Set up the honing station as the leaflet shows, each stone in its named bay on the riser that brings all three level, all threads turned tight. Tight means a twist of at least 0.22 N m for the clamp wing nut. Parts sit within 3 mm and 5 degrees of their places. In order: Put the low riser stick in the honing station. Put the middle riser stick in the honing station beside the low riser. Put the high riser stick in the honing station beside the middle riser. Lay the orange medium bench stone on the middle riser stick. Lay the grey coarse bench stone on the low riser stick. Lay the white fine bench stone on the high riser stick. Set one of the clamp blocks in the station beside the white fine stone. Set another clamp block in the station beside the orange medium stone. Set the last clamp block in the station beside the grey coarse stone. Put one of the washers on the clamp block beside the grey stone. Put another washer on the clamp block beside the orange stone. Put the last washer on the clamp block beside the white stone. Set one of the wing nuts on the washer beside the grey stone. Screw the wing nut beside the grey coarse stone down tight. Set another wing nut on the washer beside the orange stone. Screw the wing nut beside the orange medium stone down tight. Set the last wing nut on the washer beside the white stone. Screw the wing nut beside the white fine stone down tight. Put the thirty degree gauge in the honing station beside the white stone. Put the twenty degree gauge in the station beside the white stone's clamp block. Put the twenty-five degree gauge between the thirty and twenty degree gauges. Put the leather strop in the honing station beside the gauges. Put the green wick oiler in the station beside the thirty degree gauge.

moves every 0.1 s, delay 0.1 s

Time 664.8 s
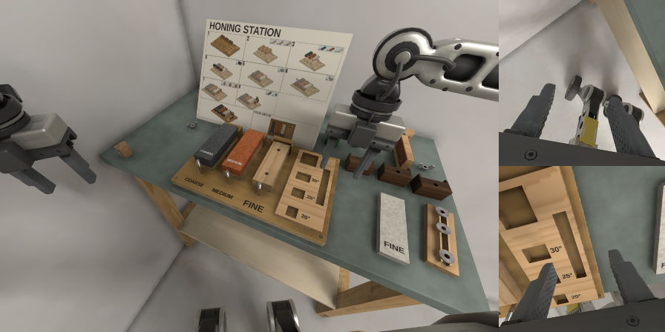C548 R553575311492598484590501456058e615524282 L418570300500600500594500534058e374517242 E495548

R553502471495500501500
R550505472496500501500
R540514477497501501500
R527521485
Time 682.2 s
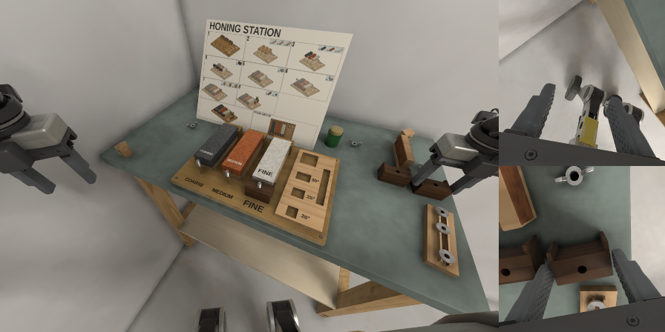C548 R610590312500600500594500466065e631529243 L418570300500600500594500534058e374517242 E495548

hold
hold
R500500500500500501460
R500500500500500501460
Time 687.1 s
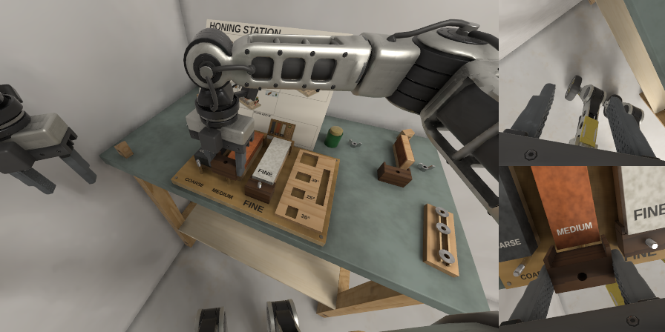C548 R488577315500600499591500459059e560524310 L418570300500600500594500534058e374517242 E495548

hold
R500500500
hold
R500502500
R500511500
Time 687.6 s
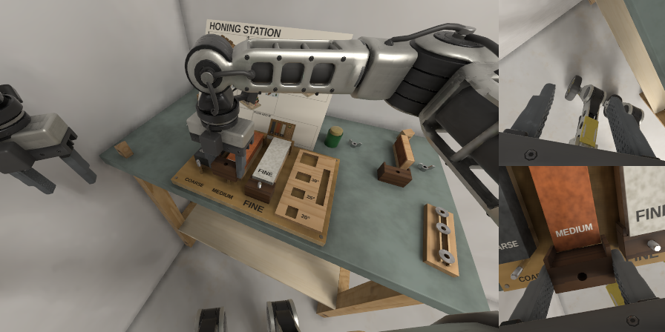C548 R488578315500600499591500459059e560524310 L418570300500600500594500534058e374517242 E495548

R500520500
R500522500
R500528500
R499519500
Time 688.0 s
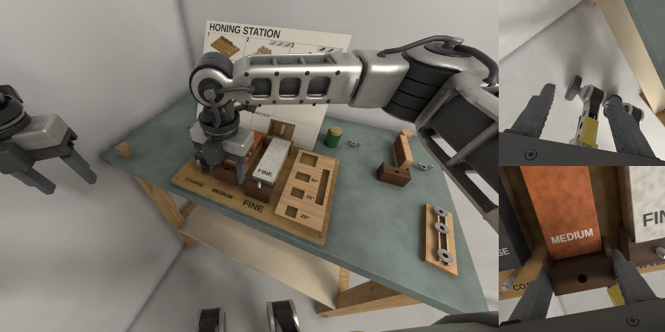C548 R489585316500600499591500459059e560527311 L418570300500600501594500534058e374517242 E495548

hold
hold
R500499500
R500499500500500500510
R500499500500500500509
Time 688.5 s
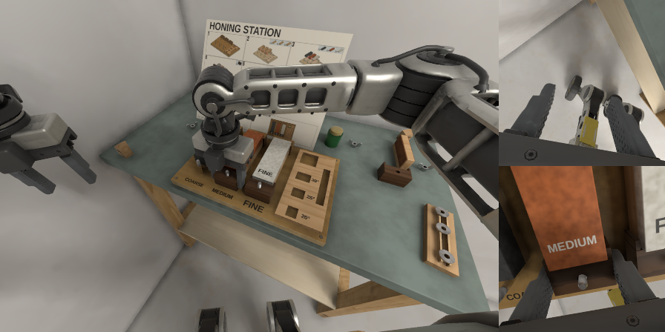C548 R488588315500600499591500459059e560529311 L418570300500600500594500534058e374517242 E495548

hold
hold
R500497500
R500481500
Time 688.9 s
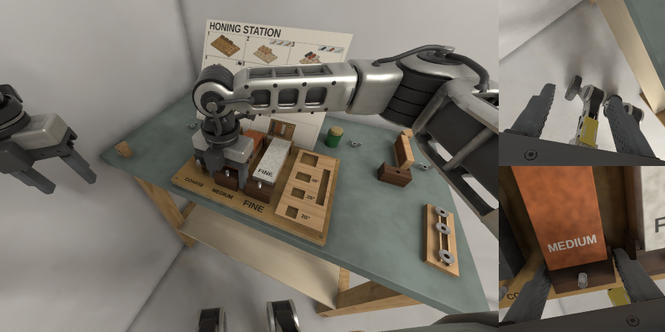C548 R488587315500600499591500459068e560529311 L418570300500600500594500534058e374517242 E495548

R504466500
R523469501
R543481502
R556491502e555493488
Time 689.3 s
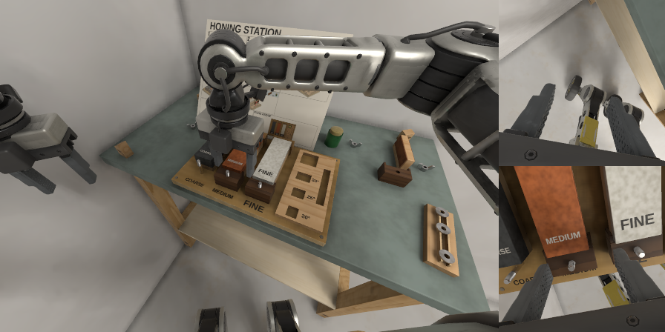C548 R495576316500600500591500459068e565524310 L418570300500600501594500534058e374517242 E495548

R561497502
R563500502
R564501502
R564501502500499499500
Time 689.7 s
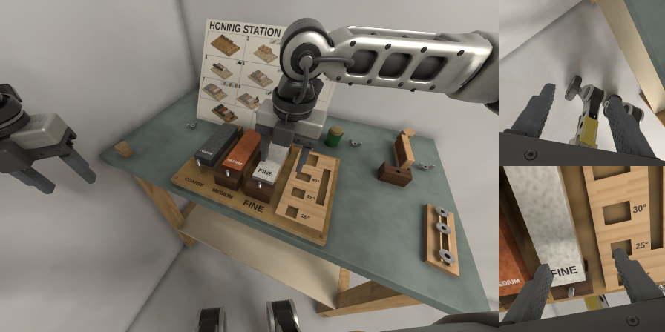C548 R522574317499600500591500459068e590523303 L418570300500600500594500534058e374517242 E495548

R564500503
R564500503
R563500502500500500500
R563500502e533501455
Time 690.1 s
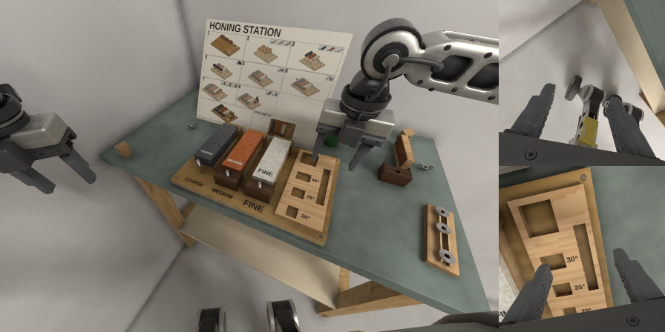C548 R551574318500600500592500460068e612525286 L418570300500600500594500534058e374517242 E495548

R564500503500500499503
R563501503
R560504502
R551510501
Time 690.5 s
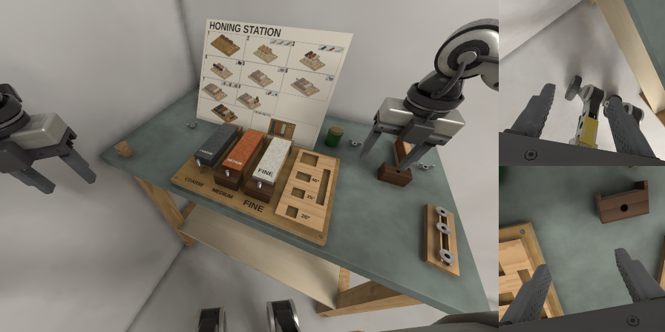C548 R579575319500600500592500460071e624526266 L418570300500600500594500534058e374517242 E495548

R538516501500499500500
R521519501
R507517501
R500510501
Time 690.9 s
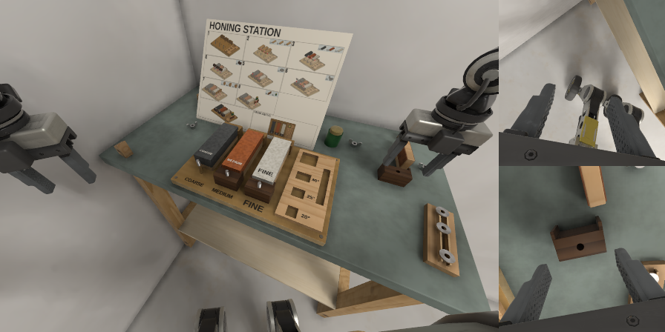C548 R592581319499600500592501461071e628528256 L418570300500600501594500534058e374517242 E495548

hold
hold
hold
R502501505500500499500
R504505509
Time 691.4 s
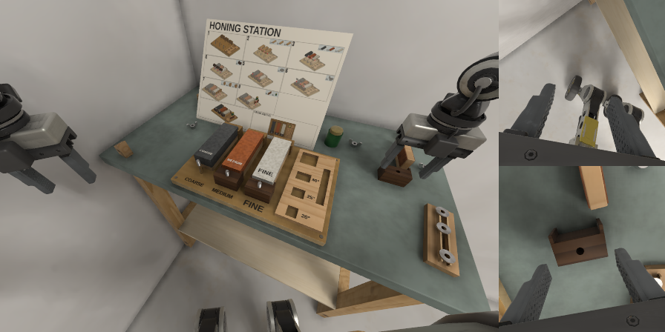C548 R592583319500600500592500461071e628529256 L418570300500600501594500534058e374517242 E495548

R503514507
R501520502
R500518500
R500512500
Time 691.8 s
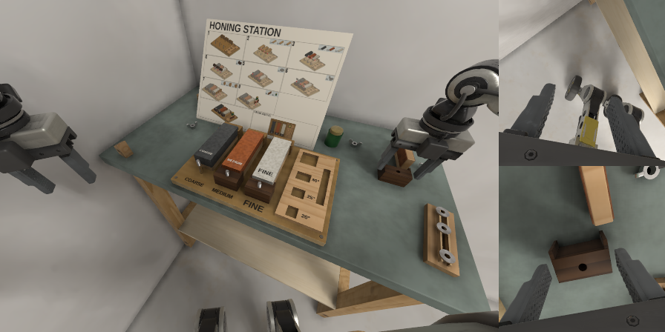C548 R594588322501600500592499461071e627530258 L418570300500600500594500534058e374517242 E495548

R500506500
hold
hold
R500500500500500500460
R500500500500500500460
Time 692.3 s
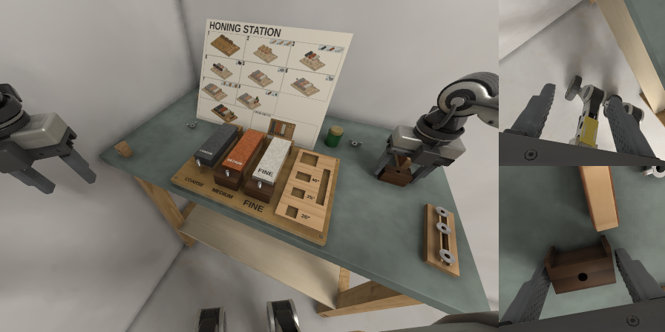C548 R594592322501600500592499461071e627530259 L418570300500600500594500534058e374517242 E495548

R500500500500500500460
hold
hold
R500500500500500500490
R500500500500500500490
R500500500500500500490
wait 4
R500493500
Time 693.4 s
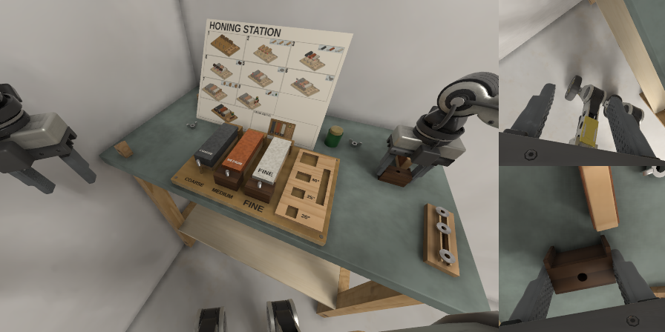C548 R594592322501600500592499461059e627530259 L418570300500600500594500534058e374517242 E495548

R500485500
R500475500
R498467500
R488464500
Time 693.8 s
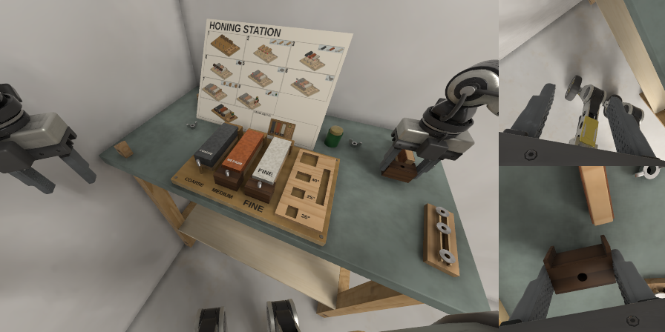C548 R594585322501600500592499461059e627529258 L418570300500600500594500534058e374517242 E495548

R475468500e494492514
R460479501e491491523
R448490501500501500500
R442498501
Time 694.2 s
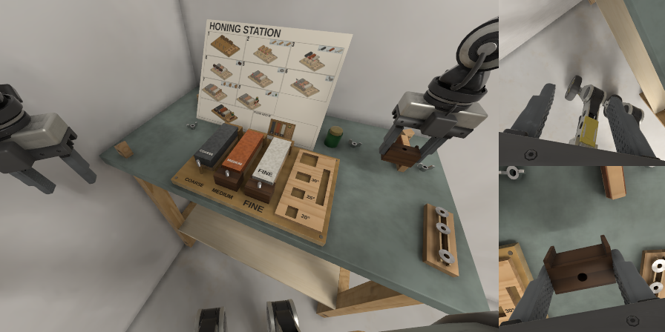C548 R583572322501600500592499461059e625526265 L418570300500600501594500534058e374517242 E495548

R440500501
R440500501
R440500501e469493539
R440500501
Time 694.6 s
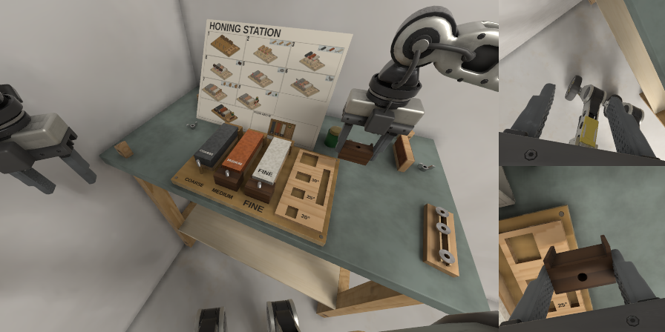C548 R557572322501600500592499460059e615525282 L418570300500600500594500534058e374517242 E495548

R440500501
R440500501
R440500501
R440500501
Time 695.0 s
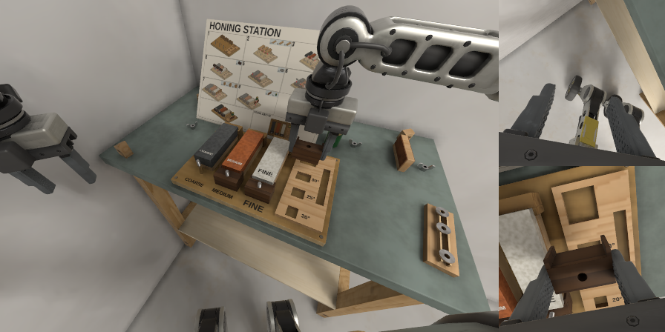C548 R530572323501600500592499460059e597523298 L418570300500600500594500534058e374517242 E495548

R440500501501501501500e450495521
R440500501
R441500501
R441500500
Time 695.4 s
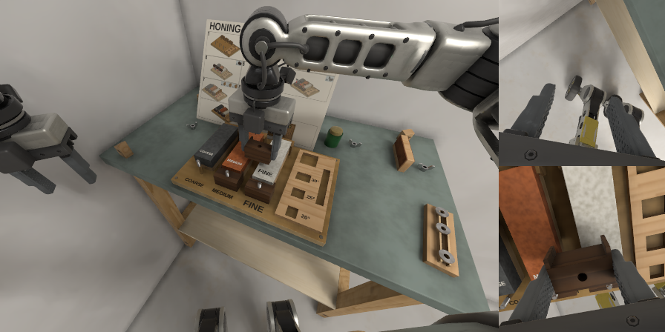C548 R503572323501600500591500459059e574521308 L418570300500600501594500534058e374517242 E495548

R443500501
R450501501
R459503501500500501500
R473504501
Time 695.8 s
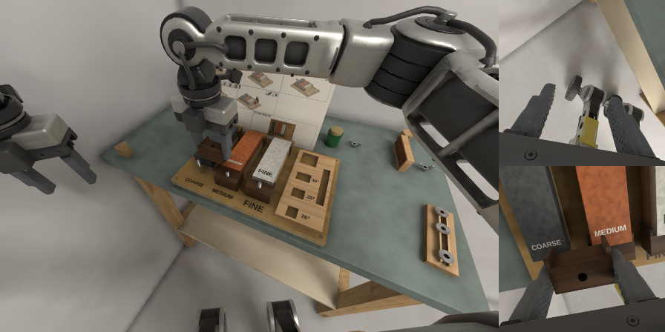C548 R479572323501600500591499459059e549521310 L418570300500600500594500534058e374517242 E495548

R484505501
R493504501
hold
hold
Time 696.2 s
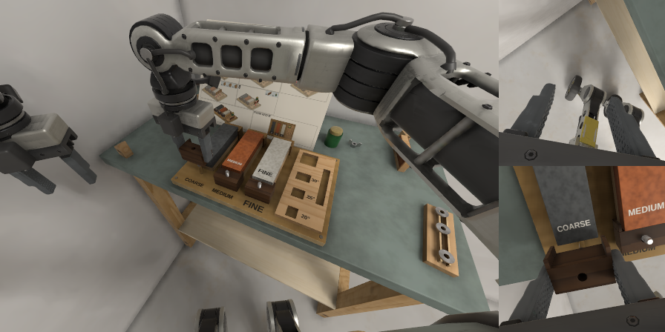C548 R470574323500600500591500459059e541522309 L418570300500600500594500534058e374517242 E495548

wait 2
R500501500
R501503501
R501506501
R500507500
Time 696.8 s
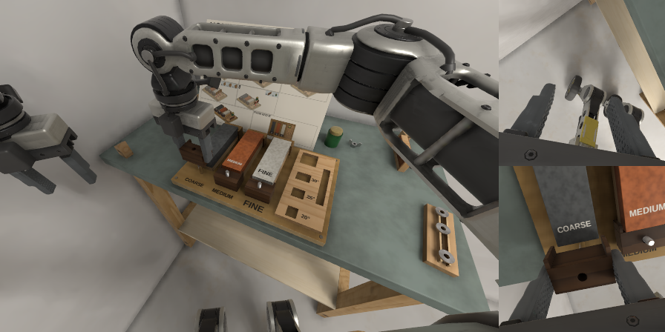C548 R470575324500600500591500459059e541522309 L418570300500600500594500534058e374517242 E495548

R500507500
R500506500
R500504500
hold
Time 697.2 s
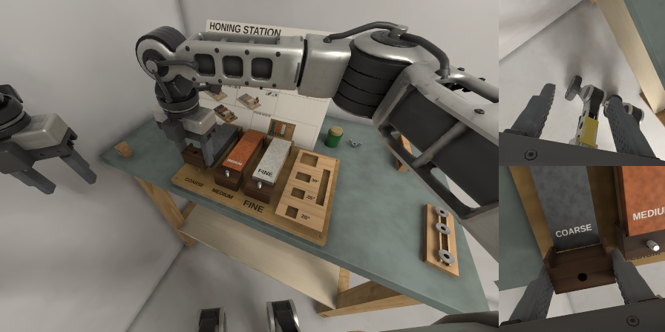C548 R470578324500600500591500459059e541524309 L418570300500600500594500534058e374517242 E495548

hold
hold
R500511500
R500522500
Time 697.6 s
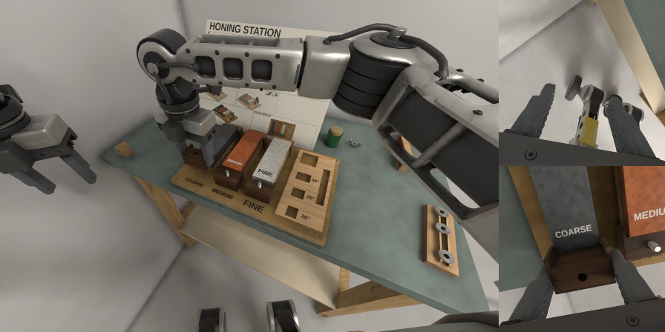C548 R470579324500600500591500459059e541524309 L418570300500600500594500534058e374517242 E495548

R500523500
R500517500
R500509500
R500503500
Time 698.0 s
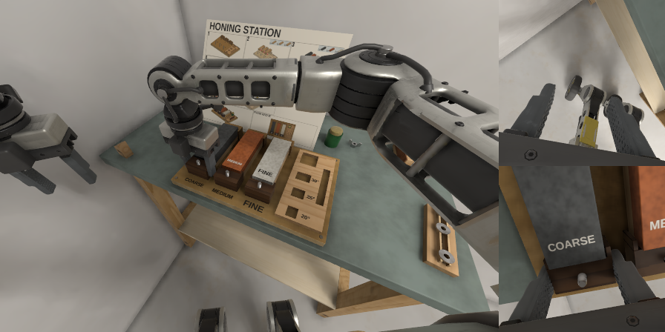C548 R470587324500600500591500459059e541529309 L418570300500600500594500534058e374517242 E495548

hold
hold
R500501500500500499510
R500501500500500499509
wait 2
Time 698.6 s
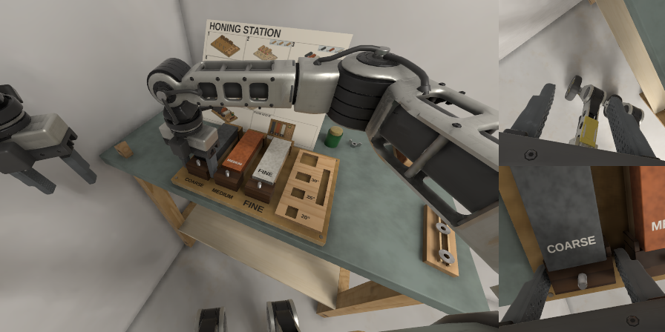C548 R470588324501600500591499459069e540529309 L418570300500600500594500534058e374517242 E495548

R500489500
R500471500
R512465496500500500497
R532474490500501500500
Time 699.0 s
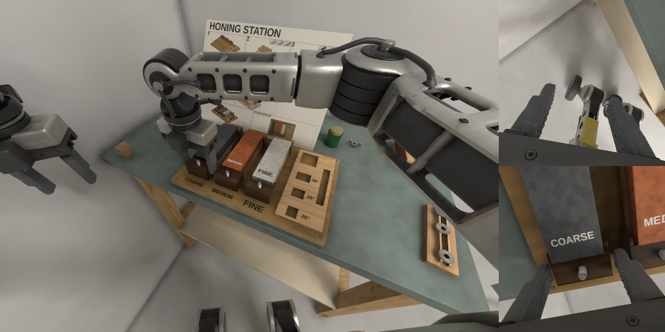C548 R470582324501600500591499459068e541526309 L418570300500600500594500534058e374517242 E495548

R550486487500502501497
R558495485500502500500
R561499483500502500496
R562500482499502500500
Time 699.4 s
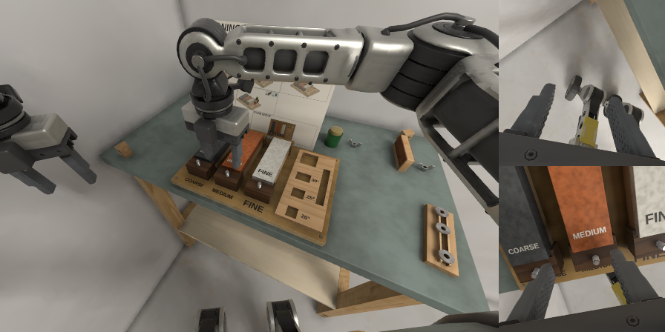C548 R489574318500600501590500457062e561522310 L418570300500600500594500534058e373517242 E495548

R563501482499502499496
R563501482499502499500e559499477
R562500482499502500497e559500470
R563500482499502500500e559501462
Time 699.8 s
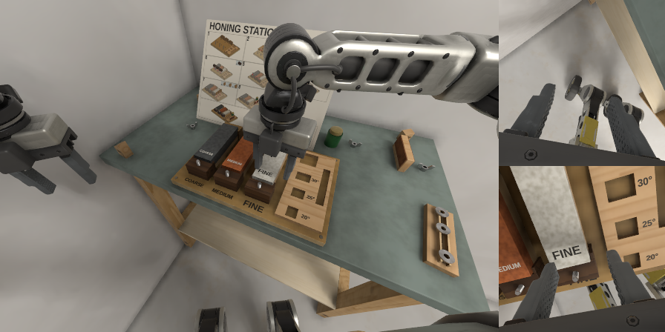C548 R517574311500600501589500454054e589522303 L418570300500600500594500534058e374517242 E495548

R563501482499502499496
R563501482500502499500
R563501482500502499497
R563501482499502499500
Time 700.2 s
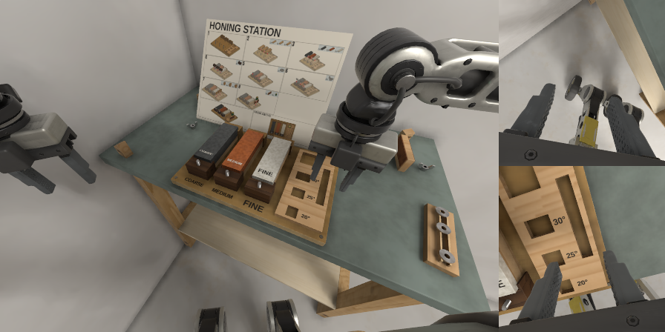C548 R544574303500600501588501452047e614524283 L418570300500600500594500534058e374517242 E495548

R562500482499502500496
R562500482499502500500
R563501482499502499496
R562502483500502499500
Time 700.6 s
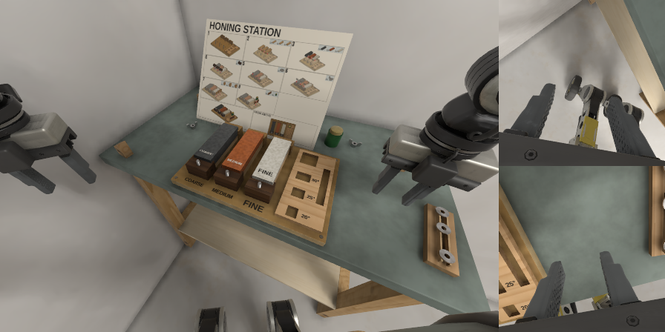C548 R571574295499600500586501449040e629528252 L418570300500600500594500534058e374517242 E495548

R556506484500502499500e499506440
R547512487500502499500e496507454 Le500501501
R532517492
R515518496
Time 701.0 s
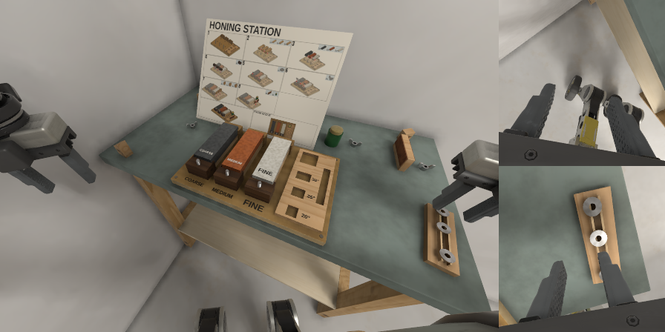C548 R596577288500600500585500447036e630530225 L418570300500600501594500534058e374517242 E495548

R505513499
R501506500
hold
hold
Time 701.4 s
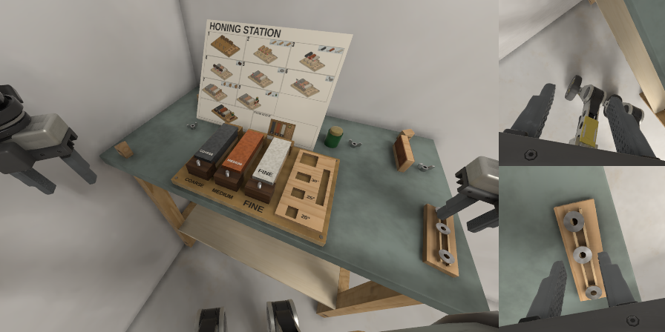C548 R600583287500600500584500446036e629531221 L418570300500600500594500534058e374518242 E495548

hold
R499507499499501501500
R499515498
R500518499500501500500
